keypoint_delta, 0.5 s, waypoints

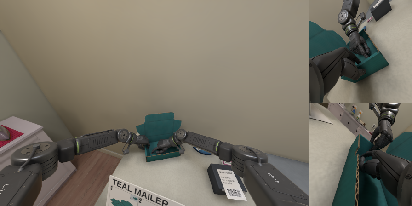R 36 648 382, -24 97 -7, -97 -23 7, 0, tips 28 66 79, 24 92 102, 5 34 54, -8 31 50, -18 32 46. L -57 603 385, 15 99 5, -94 16 -30, 2, tips 12 -31 103, 13 -53 105, 6 -38 52, -9 -36 47, -19 -36 43. Base. Camera 1450, 0 56 83, 100 0 0

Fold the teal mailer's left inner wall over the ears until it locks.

R478503494496500500496500501t500500500i500500500m500499500r500500501l500500500 L501502500503499502495500499t505470483i507532483m500500500r500500500l500500500
